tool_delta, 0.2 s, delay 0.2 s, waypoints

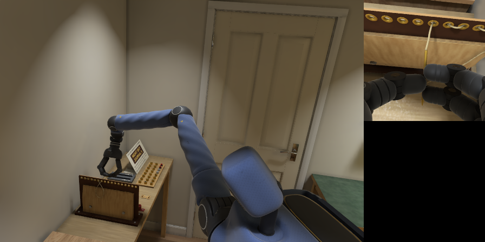R -370 866 1375, -9 85 -51, -99 -1 16, 0, tips 0 -9 158, 15 8 160, -15 8 160. Base. Camera 1073, 2 33 94, 100 -7 0

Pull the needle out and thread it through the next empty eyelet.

R490489446498478495500t500505497i500497498m500497498 B500500500
